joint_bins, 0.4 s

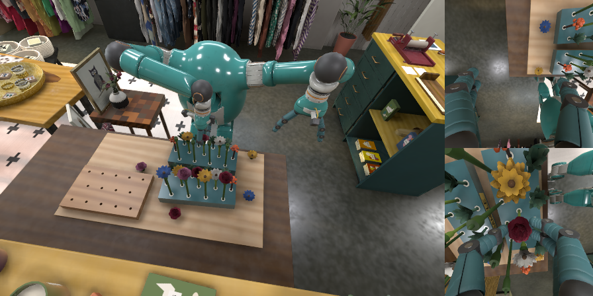R joints 138 35 -92 96 -60 78 88, 400 58 173, 0 0 -100, -100 5 0, 33, tips 0 -25 145, 12 25 146, -12 25 146. L joints 136 94 -84 91 -66 115 -60, 426 395 324, 0 0 -100, 0 -100 0, 126, tips 0 75 145, 12 -74 147, -12 -74 147. Torso joints 432. Base. Camera 934 208 823, -61 -8 -79, -19 98 5

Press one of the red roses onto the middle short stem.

128 128 128 128 128 128 128 94 128 118 128 128 137 128 128 137 128 128 128 128 128 128 128 128 255 128 128 128 128 128 128 128 128 128 128 128 128 128
